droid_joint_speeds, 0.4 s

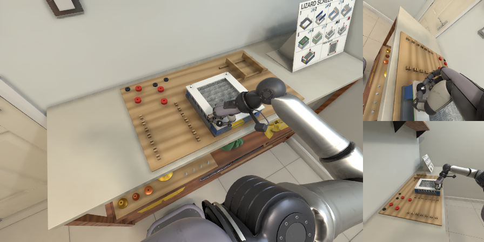R joints 126 117 64 130 -78 -73 -32, 328 -291 949, 0 0 -100, 67 74 0, 10, tips 14 23 90, 15 55 91, 5 38 54, -8 36 48. Torso joints 754. Base. Head -27 56. Camera 113 -34 1416, 51 -25 -83, -45 -89 0

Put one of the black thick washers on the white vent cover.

[0.00, 0.00, 0.00, 0.00, 0.00, 0.00, 0.00, 0.89, 0.000, -0.002, 0.003, -0.002, 0.010, 0.005, 0.000, 0.000, 0.000, 0.000, 0.000, 0.000, 0.000, 0.000, 0.000, 0.000, 0.00, 0.00]
